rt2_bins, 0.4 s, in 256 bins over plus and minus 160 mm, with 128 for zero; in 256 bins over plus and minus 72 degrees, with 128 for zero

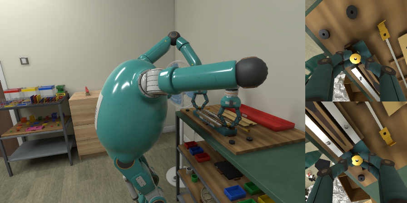R 415 -229 915, 0 0 -100, 81 -59 0, 15, tips 0 -16 145, 12 16 146, -12 16 146. L 421 68 916, 0 -1 -100, 81 -59 0, 17, tips 0 18 145, 12 -17 147, -12 -15 146. Base. Camera -149 -908 1280, 24 93 -28, 96 -26 -4

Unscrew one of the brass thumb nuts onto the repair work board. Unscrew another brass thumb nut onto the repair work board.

0 128 127 128 128 128 203 255 128 131 125 128 125 126 128 126 127 128 129 128 128 128 203 251 128 127 127 128 129 127 128 129 128 128 128 128
